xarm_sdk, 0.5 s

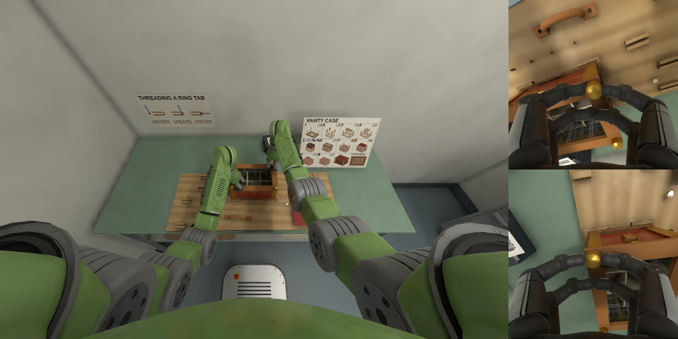R 632 -89 134, 0 7 -100, -100 10 0, 17, tips 19 -17 130, 18 17 131, -18 7 126, -18 -7 126. L 510 103 132, 7 -2 -100, 37 93 0, 17, tips 19 17 130, 18 -16 130, -18 -7 126, -18 7 126. Base. Head 0 56. Camera 106 0 875, 56 0 -83, 0 -100 0
right.set_servo_cartesian([632.1, -88.7, 134.0, 179.8, 4.0, -95.5])
right.set_gripper_position(117)
right.move_thumb(18.5, -16.8, 130.0)
right.move_index(18.4, 16.6, 130.6)
right.move_middle(-18.4, 6.6, 126.1)
right.move_ring(-18.4, -7.2, 126.3)
left.set_servo_cartesian([509.8, 102.9, 132.4, 179.9, 4.0, 158.0])
left.set_gripper_position(115)
left.move_thumb(18.8, 16.7, 129.9)
left.move_index(18.4, -16.4, 130.1)
left.move_middle(-18.4, -6.7, 126.1)
left.move_ring(-18.4, 6.7, 126.2)
base.move(0.0, 0.0, 0.0)
head.move(0.0, 56.0)

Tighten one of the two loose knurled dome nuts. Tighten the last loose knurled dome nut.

right.set_servo_cartesian([647.4, -98.7, 134.1, 180.1, 3.7, -156.8])
right.set_gripper_position(20)
right.move_thumb(18.5, -14.7, 129.1)
right.move_index(18.4, 11.7, 128.7)
right.move_middle(-18.4, 11.1, 129.0)
right.move_ring(-18.4, -11.6, 129.2)
left.set_servo_cartesian([494.5, 92.2, 132.0, 180.2, 4.2, 95.2])
left.set_gripper_position(14)
left.move_thumb(18.9, 13.7, 129.4)
left.move_index(18.4, -10.5, 128.7)
left.move_middle(-18.4, -10.0, 129.2)
left.move_ring(-18.4, 10.0, 129.3)
base.move(-0.1, 0.0, 0.0)
head.move(0.2, 56.0)
